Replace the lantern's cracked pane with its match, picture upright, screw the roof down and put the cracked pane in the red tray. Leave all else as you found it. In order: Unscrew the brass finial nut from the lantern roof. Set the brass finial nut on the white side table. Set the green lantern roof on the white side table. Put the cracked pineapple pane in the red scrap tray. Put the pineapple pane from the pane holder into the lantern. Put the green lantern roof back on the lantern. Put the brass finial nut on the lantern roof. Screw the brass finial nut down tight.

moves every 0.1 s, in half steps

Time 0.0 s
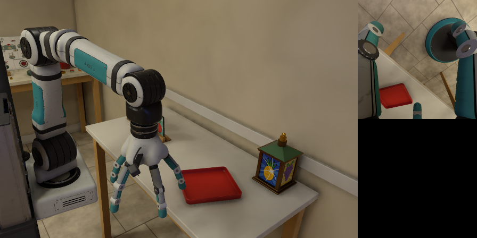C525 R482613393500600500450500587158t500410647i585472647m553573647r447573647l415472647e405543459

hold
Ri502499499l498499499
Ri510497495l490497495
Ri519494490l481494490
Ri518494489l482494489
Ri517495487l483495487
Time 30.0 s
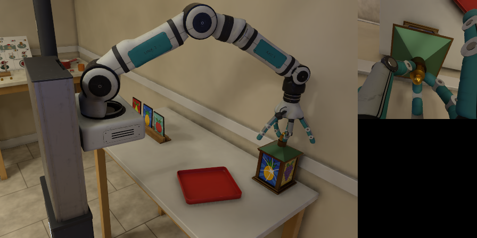C525 R605631502500600500499500600022t500481645i601467639m510517646r489516646l400468639e513525486

R498498499500458500500m501500500r500501500l497499498
R498498499500512500500t500499500m501500500r499501500
R496498499500566500500t500498500
R498498499500598500500t500498500m501501500r499501500
R498498499500608500500t500499500
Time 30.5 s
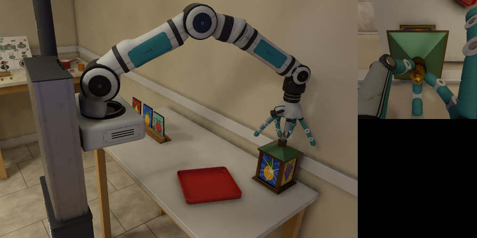C525 R605631502500600500538500592026t500479646i603467638m511517646r488517646l398467638e513525486

R498498499500608500500
R496498499501608498500t500499500i505498497m501501500r499501500l496499497
R498498499501608498500t500499501i507497494m502501500r499502500l493498494
R498498499500608500500t500498501i507497494l492497493
R498498499500608500500t500500501i506498494m500498501r501499501l493497494
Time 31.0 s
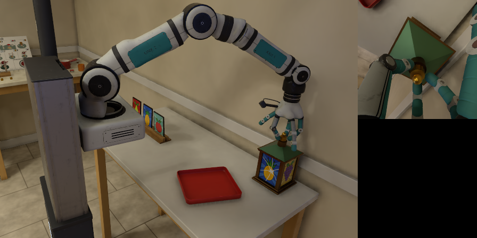C525 R605631502500600499598500518029t500477646i609464632m513518646r487518646l391465632e513525486

R498498499500608500500t500504500m498496500r502497500l495498496
R498498499501600498500t500505500m497496500r503496500
R499498498501564498500t500503500m498498500r501498500
R499498498500518500500t500503498m498497498r502497498l501500501
R499498498502460501500t500507495i498501502m496494496r504494496l504501503
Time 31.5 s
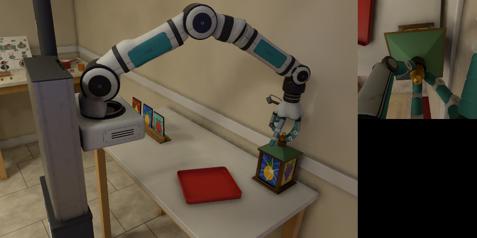C525 R605631502500600499594500466022t500481646i612464629m511515647r489515646l388463629e513525486

R498498499500416500500t500510494i496501504m494492495r505493495l507502506
R496496499500394500500i494502505r505494496l506502505
R496496499500392500500i494502505l506502505
R498496499500392500500i494502505l506502505
R498496499500392500500i494502504l506502505
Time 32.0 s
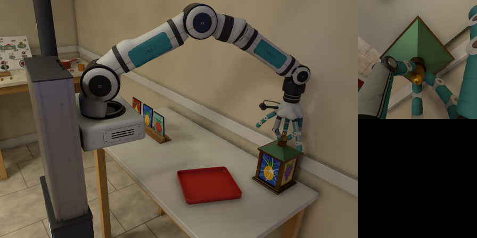C525 R605631502500600500582500557020t500482646i604466636m510514646r489514645l397466637e513525486

R498496499500392500500i494502504l506502504
R499496498500392500500i494502504r505495497l504502502
R499496498500392500500t500504498i499500501m498497498r502498499l499500500
R499496498500392500500t500499500i504499498m499500500r499500500l496499497
R498496499500414500500m500501500l497499499
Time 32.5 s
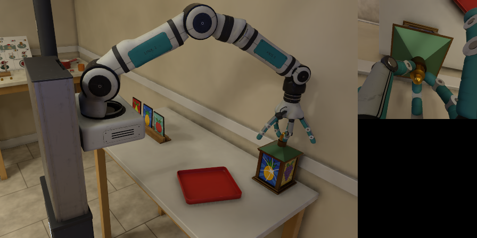C525 R605631502500600500508500600022t500481646i601467638m511516647r488515646l400467639e513525486

R496498499500456500500t500499500m501500500r500501500l498499499
R496498499t500499500
Rt500498500m501501500r500502500
Rm501501499r499502499
R498498499500524500500
R498498499500566500500i503499497m502502500r499501500l496499497
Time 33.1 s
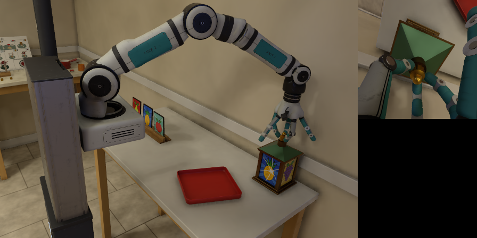C525 R605630502500600500490500599026t500478646i604466637m512517646r487517645l397466638e513525486

R498498499500598500500t500499501i506498495r499501501l495499496
R498498499500608500500i507498494r499501501l492498493
R498498499500608500500i506498495r500501501l493498494
R498498499500608500500t500499500l493498494
R498498499500608500500l496499497
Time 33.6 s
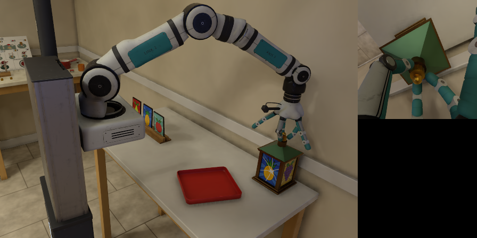C525 R605630502500600500578500563030t500477647i612464630m514519646r486519647l390464632e513525486

R498498499500608500500l497499497
R497498497500608500500t500502500m499499500r501498500
R497498497500608500500t500505500m497496500r503496500
R498498499501600498500t500505500r503496500
R498498499501564498500t500505500m497496500r503496500
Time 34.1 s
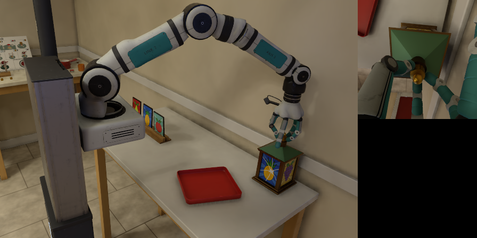C525 R605631502500600500596500471023t500480647i612464630m512516647r488516647l387464629e513525486

R498498499500518500500t500502499m499499499r501498499l501500501
R498498499500460500500t500506496i496501503m497496497r503495496l504501504
R498498499500416500500t500509494i494502505m496494495r505493495l506502505
R498496499500396500500t500509495i494502505m496493496l506502505
R498496499500392500500t500510495i494502505r506493496l506502505
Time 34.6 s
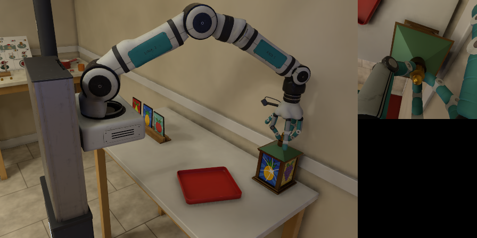C525 R605631502500600500599500510020t500482646i607465634m510515646r489514646l393465634e513525486

R498496499500390500500i494502505r505493496l506502505
R498496499500392500500i494502504l506502505
R498496499500392500500t500509495i494502504l506502504
R498496499500392500500i494502504l503501502
R498496499500392500500t500504498i499500501m498497498r502497498l499500500
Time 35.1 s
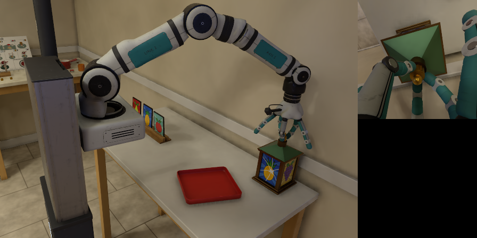C525 R605631502500600500554500584020t500482646i599468640m511515646r490514646l401468640e513525486

R498496499500392500500t500499500i504499498m500501500r499500500l496499498
R498496499501416498500
R499496498501458498500i502499498m501500500r500501500
R497496497500512500500t500500499m501500500r500501500
R496498499500564500500t500499500m501501500r499502500
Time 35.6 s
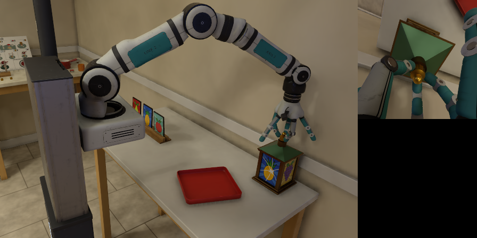C525 R605630502500600500495500600024t500480646i601467638m512517646r488516647l398467638e513525486

R498498499500596500500t500498500m501502499r499502499
R498498499500608500500i501500499
R498498499500608500500t500498500i506498496m501501500r499502500l495498496
R498498499500608500500i508498494m501501501l492497494
R498498499500608500500i508498494r499501501l492497493
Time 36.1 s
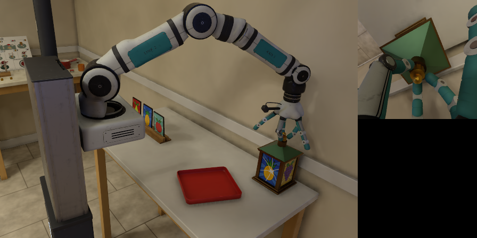C525 R605630502500600500578500563029t500478646i606465635m513519646r487518646l393465635e513525486

R496500499500608500500t500499501i506498495l495498495
R496498499500608500500t500501500m500499500r500499500l496499496
R498498499500608500500t500504500i502499498m498496500r503496500
R498498499501602498500t500505500
R498498499501564498500t500504500m497496500r503496500
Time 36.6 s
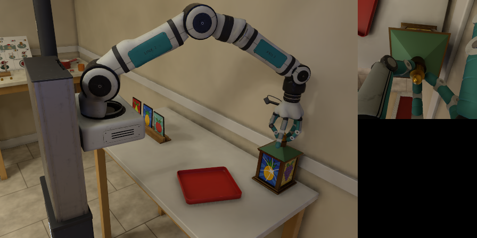C525 R605631502500600500596500471024t500480646i613463629m512516646r488516647l391465633e513525486

R498496499500516500500t500501499m499499499r501499499
R498498499500460500500t500505497i498501502m497497498r503496497l498499498
R498498499500416500500t500509495i494502505m495494496r505493495l502500501
R499496498500396500500t500509495i494502505m496493496r505493495l505501504
R499496498500392500500t500509495i494502505r505493496l505502504
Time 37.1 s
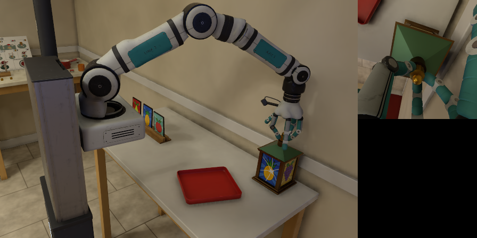C525 R605631502500600500599500510020t500482646i608465633m510515646r489515646l395466636e513525486

R498496499500392500500i494502505l504501503
R498496499500392500500i494502505
R498496499500392500500i494502504l501500500
R498496499500392500500i494502504
R498496499500392500500t500504498i499500501m498497498r502497498l499500499
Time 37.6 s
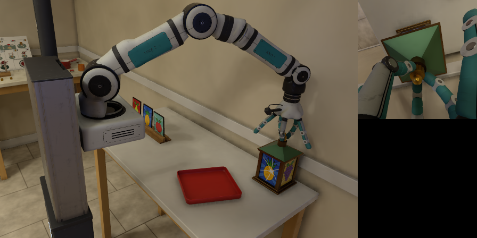C525 R605631502500600500546500589020t500482645i599468640m510515646r489514646l403468642e513525486

R499496498500392500500t500499500i504499497m500501500r499500500l497499498
R499496498500414500500i504499497
R498496499500456500500m501500500r500501500
R496498499500512500500t500499500m501500500r500501500
R496498499500566500500t500498500r500502500
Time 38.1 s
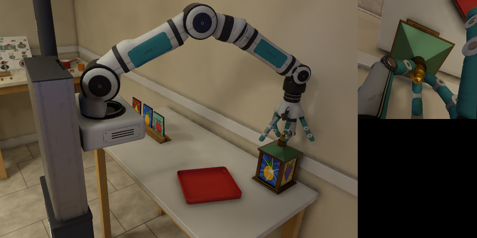C525 R605630502500600500490500599023t500480646i603467637m511517646r488515646l402468642e513525486

R498498499500598500500m501501500r499502500
R498498499500608500500
R498498499500608500500i502499499l496499497
R498498499500608500500t500499500i505498496m501501500r499501500l491497493
R498498499500608500500i506498494m501501500l492498494
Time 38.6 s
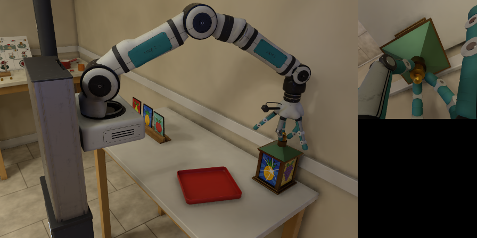C525 R605630502500600500578500563027t500478646i606466635m512518646r487518646l401467640e513525486

R496498499500608500500t500498500m501501500r499501500l488496490
R496498499500608500500t500501501i506498494m500499501r501499501l489497490
R498498499501608498500t500503501m498496501r502497501l491497492
R499498498501600498500t500504500m497496500r503496500
R499498498500564500500t500503500m498498500r502498500
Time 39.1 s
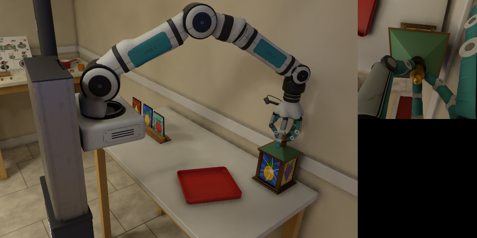C525 R605630502500600500598500479025t500479647i608465634m512517647r488517647l391465633e513525486

R498498499500518500500t500504498i504498496m498497498r503497498l497499497
R498498499500460500500t500508496i501499499m495494496r504494496l501500501
R498498499500416500500i497501502l505502504
R498498499500396500500t500508496i495502504m496493496r505494496l506502505
R498496499500392500500t500509495i495502504m495492496r506494496l506502505
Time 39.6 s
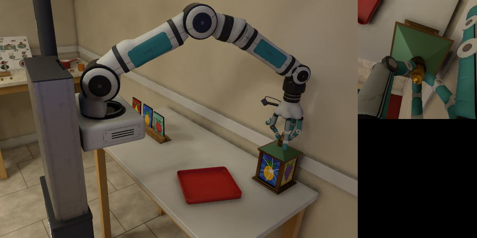C525 R605630502500600500599500510020t500481646i603466638m510515646r489514646l394466635e513525486

R498496499500390500500t500510495r507494496l506502505
R498496499500390500500i499500500
R498496499500392500500m495492495
R498496499500392500500i501500499r506494496
R496496499500392500500t500504498i502499498m498496498r503497498l499500500
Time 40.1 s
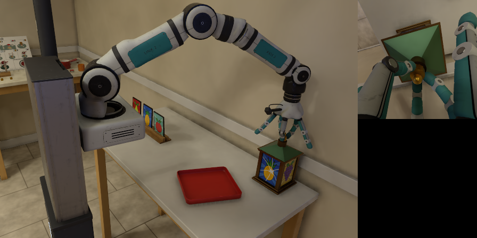C525 R605630502500600500554500584020t500482646i596468642m510515646r489514646l400467640e513525486

R496496499500392500500t500499500m500500501r499500500
R498496499500416500500m500501500
R498498499500458500500r500501500
Rt500499499m501501499
Rt500498500i505499497r500502500
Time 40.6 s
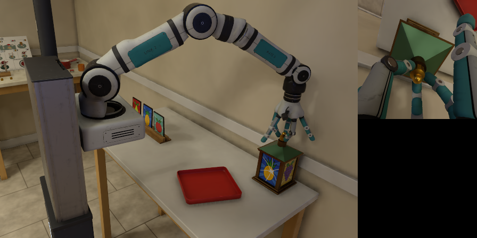C525 R605630502500600500489500599023t500480646i595469643m511516647r488515647l400468640e513525486

Rt500497500m502502500r499502500
Rt500498500i505499497r498502500l498499498
R499498498500524500500t500499500i507498495m502502500r499502500l495498496
R499498498500564500500r499502500
R496498499500596500500t500499501i510497492l488496491
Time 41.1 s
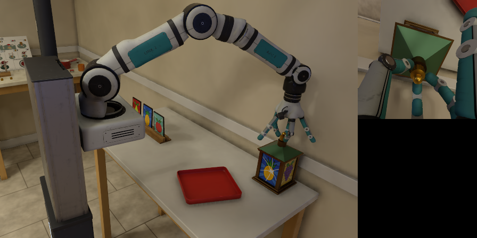C525 R605630502500600500510500599029t500477646i602467638m513519646r487518647l399467639e513525486

R496498499501606498500i506498495
R498498499501608498500l493498494
R498498499500608500500i505498495
R498498499500608500500i505498495l496499496
R498498499500608500500l494498494
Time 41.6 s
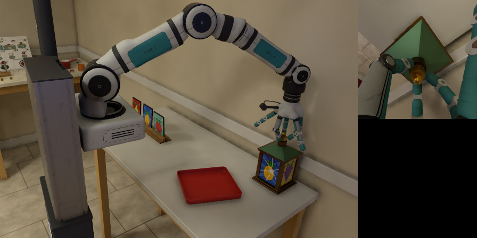C525 R605630502500600500588500547031t500476647i611464631m514519646r486519647l393465634e513525486

R496498499500608500500t500503500m499498500r501498500l495498495
R497500497500608500500t500506500m497496500r503496500
R499498498500600500500t500506500
R498498499500564500500m497496500r503496500
R498498499501516498500t500503498i500500501m499498499r501498499
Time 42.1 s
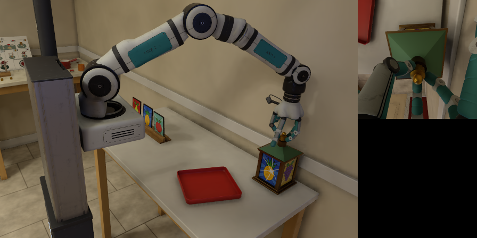C525 R605630501500600499593500463022t500481648i612463629m511516647r489515647l392465633e513525486

R498498499501460498500t500507496i496501504m497495497r503496497l498500499
R498498499500416500500t500509495i494502505m496494496r504495496l502501502
R498498499500396500500t500510495i492503507m496494496r505495496l505502504
R498496499500392500500t500510494i493503506m496493495r505494496l507502505
R498496499500392500500i496502503m496493496l506502504
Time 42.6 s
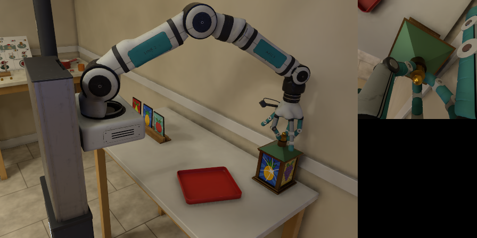C525 R605631501500600500595500530020t500483646i603467638m511515646r489514646l396466637e513525486

R498496499500390500500i498501502l506502504
R498496499500390500500t500509495l507502504
R498496499500392500500i498500501l506502504
R496496499500392500500t500504498i499500500m498497498r502497498l501500500
R496496499498392499500t500499500i502499499m500500499r500501500l496499497
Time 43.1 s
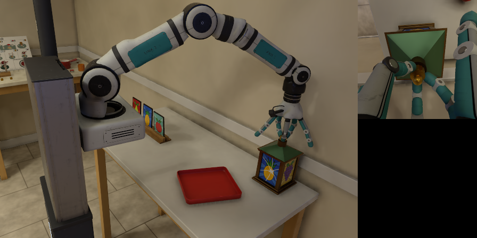C525 R605631502500600500526500596020t500482646i597468642m510516646r489514646l404469642e513525486

R496496499498416499500m501500500
R498496499500458500500m501500500r500501500
R498498499500512500500t500499500m501500500
R498498499500566500500m501501500r499501500
R498498499500598500500t500498500m501502500r499502500
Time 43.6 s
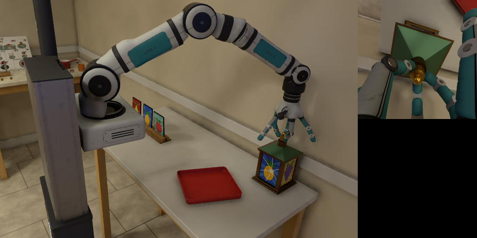C525 R605630502500600500501500600024t500480646i601467639m512517646r488516646l400468639e513525486

R499498498500608500500
R499498498500608500500t500498500i505499496r499501500l496498497
R498498499501608498500t500498500i508498494m501501500r499501500l492497494
R498498499501608498500i508497493l490497493
R496498499500608500500t500499500i507497494l492498494
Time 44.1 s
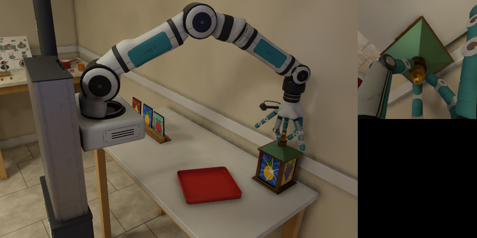C525 R605630501501600499588500547029t500477646i608465634m513519646r487518646l392465633e513525486

R496498499502608501500t500502500i505498495m500499500r501499500l495498496
R498498499500608500500t500505500m498497500r503497500
R498498499500600500500i503499497
R498498499500564500500t500504500m498497500r503496500
R498498499501518498500t500499500m498497500
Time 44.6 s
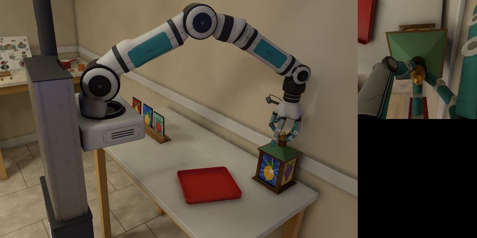C525 R605630502500600500594500466023t500481647i610464632m512517646r489516647l388463630e513525486

R499498498501460498500t500504498m498498499r501497499
R498498499500414500500t500509496i499500501m496496497r503495497l503501503
R498498499500394500500t500512494i496502504m496493495r505494495l506502506
R498496499500392500500i494502505r506494495l508503507
R498496499500392500500i493502505m496492496r507493495l507502506
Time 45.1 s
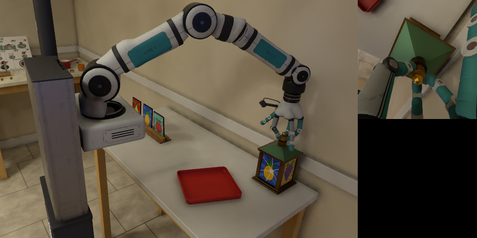C525 R605630501500600500595500531020t500483646i607465635m510516646r489514646l393465635e513525486

R498496499500392500500i494502504l506502505
R498496499500392500500i494502504
R498496499500392500500i494502504m496492496r506494496l503501502
R496496499500392500500t500505498i498501501m498496498r503497498l500501500
R496496499500392500500t500499500i503499498m500500499r499500500l498499498
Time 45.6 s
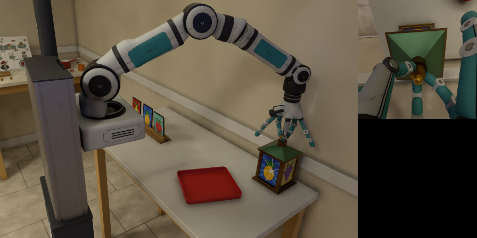C525 R605630501500600500536500593020t500483646i598468641m510516646r489514646l400467640e513525486

R496496499498416499500m501500500l497499498
R496496499498458499500m501500500r500501500
R498498499500512500500t500499500m501501500
R498498499500564500500t500498500r500501500
R498498499500596500500t500497500m502502500r499502499
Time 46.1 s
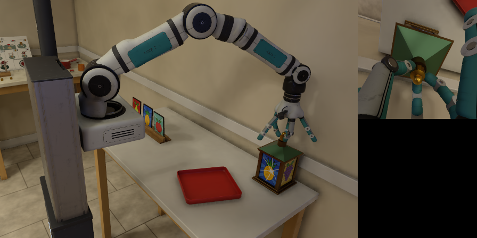C525 R605630501500600500509500600025t500480646i601467638m512517646r487516647l396466637e513525486

R498498499501608498500t500498500m501501500r499502499
R498498499501608498500t500498500i504499497l497499498
R498498499500608500500i507498494m501500500l494498495
R498498499502608501500t500499500i508497493r500501501l495499496
R498500499500608500500t500499500i507498494l496499496
